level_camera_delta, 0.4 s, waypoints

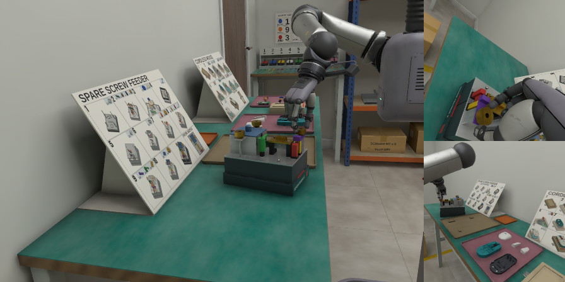R 199 230 799, 1 100 1, -78 2 -63, 18, tips 12 18 104, 13 61 106, 5 36 60, -8 34 53. Base. Camera 369, -2 30 95, 100 6 0

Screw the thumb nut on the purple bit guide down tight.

R498499499498395501501t500500500i499500500m500500502r500499501 B500500500
